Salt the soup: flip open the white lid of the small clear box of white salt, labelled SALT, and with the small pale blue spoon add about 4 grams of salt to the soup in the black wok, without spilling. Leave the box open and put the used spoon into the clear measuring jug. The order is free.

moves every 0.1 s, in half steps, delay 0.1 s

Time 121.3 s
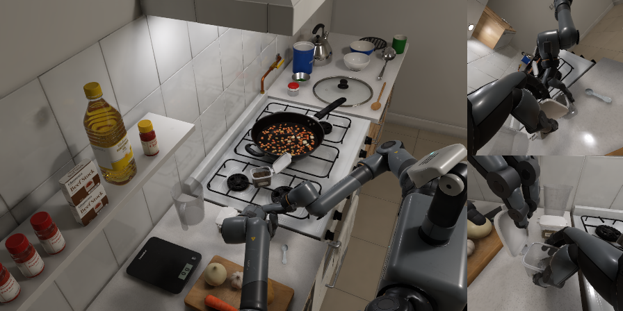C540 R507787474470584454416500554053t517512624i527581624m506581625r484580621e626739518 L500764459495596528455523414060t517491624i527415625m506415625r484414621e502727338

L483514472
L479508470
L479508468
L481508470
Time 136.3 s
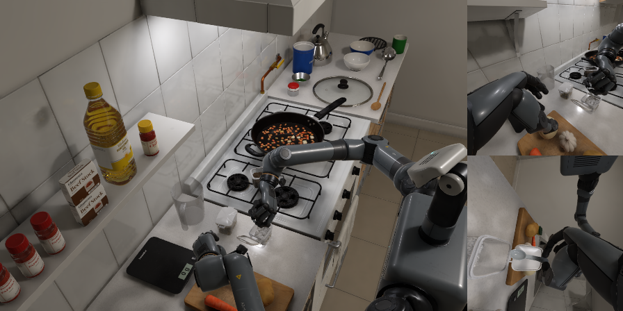C540 R501762465433563462538486409001t517533607i525556609m506544565r487541559e608732519 L475742425529586541560517422060t517491624i527415625m506415625r484414621e516707305

R500500500
R502500500500498496500t502503499i500495497m500500501
R504500502501492492500m500500502r500500501
R504510504501492492500m500500503r500500502
R507532509500496498500
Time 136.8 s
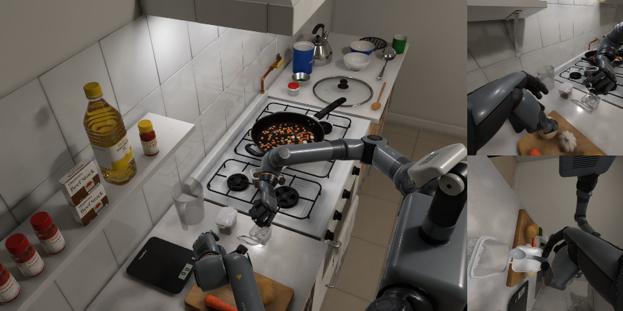C540 R501762466435565460540485410001t517532607i525556609m506544566r487541559e607732519 L475742425529586541560517422060t517491624i527415625m506415625r484414621e516707305

R509546511498500504500m500500502r500500502
R511550511495502506500
R511542511497504506500
R509530511
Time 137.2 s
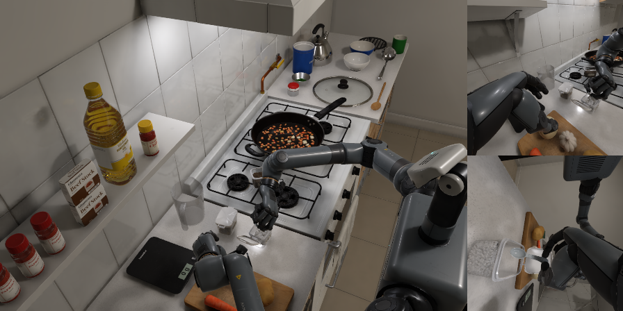C540 R503772468435563458541483410001t518532607i525556609m506544569r487541561e610737518 L475742425529586541560517422060t517491624i527415625m506415625r484414621e516707305

R507522511
R505518511e502498500
R505516509500500498500
R507516511
